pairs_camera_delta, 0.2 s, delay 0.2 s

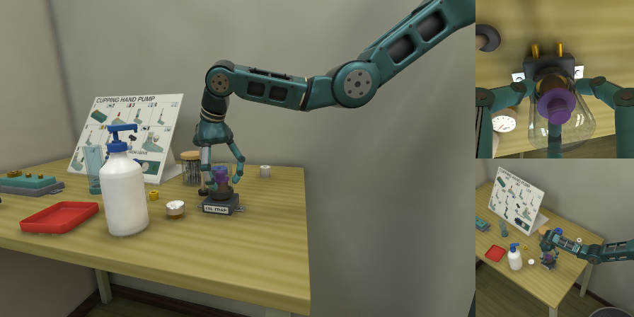R -45 56 551, 14 98 11, 64 -1 -77, 55, tips 0 -35 152, 32 18 152, -31 18 152. Base. Camera 261, -2 -97 -24

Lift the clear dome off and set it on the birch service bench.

position x=+0 y=-4 z=-1 rotation rx=-0.8 ry=-33.4 rz=-8.2 grip=-15 thumb thumb_x=+0 thumb_y=+18 thumb_z=-6 index index_x=-22 index_y=-12 index_z=-9 middle middle_x=+21 middle_y=-12 middle_z=-8 | base forward=+0 left=+0 turn_left=+0.0
